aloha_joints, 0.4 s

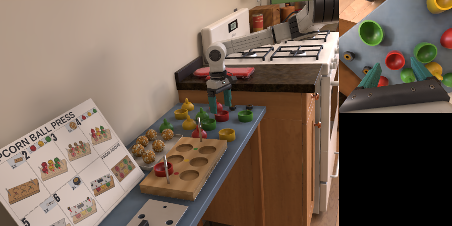R joints 85 71 -99 88 -108 80 -146, 719 -280 57, 0 0 -100, 46 89 1, 81. Torso joints 492. Base. Camera 388 1077 598, 36 -86 -36, -93 -33 -14
[1.475, 1.244, -1.734, 1.530, -1.892, 1.399, -2.552, 0.86, 0.492, 0.000, 0.000, 0.000]

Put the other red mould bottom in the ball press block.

[1.476, 1.242, -1.737, 1.524, -1.897, 1.393, -2.555, 0.86, 0.492, 0.000, 0.000, 0.000]
